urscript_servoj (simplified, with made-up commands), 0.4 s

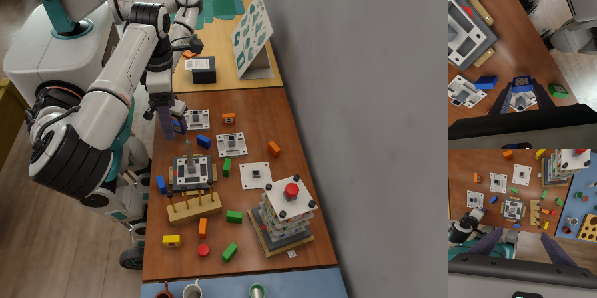R joints 136 51 -99 125 -50 97 -107, 293 -189 386, -1 -1 -100, 2 -100 1, 105. L joints 96 5 -123 125 -105 74 2, 270 76 67, 13 20 -97, -87 50 -1, 51. Torso joints 386. Base. Camera 391 -721 931, 5 61 -79, 100 -9 -1
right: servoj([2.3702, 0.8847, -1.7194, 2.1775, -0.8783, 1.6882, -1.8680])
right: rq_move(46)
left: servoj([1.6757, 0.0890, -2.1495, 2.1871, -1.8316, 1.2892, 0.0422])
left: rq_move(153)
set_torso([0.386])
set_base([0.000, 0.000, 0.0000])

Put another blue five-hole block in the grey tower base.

right: servoj([2.2738, 0.8550, -1.7779, 2.4044, -0.9324, 1.5104, -1.7944])
right: rq_move(125)
left: servoj([1.6880, 0.1683, -2.0125, 1.9997, -1.6345, 1.2996, 0.2352])
left: rq_move(164)
set_base([0.000, 0.000, 0.0005])
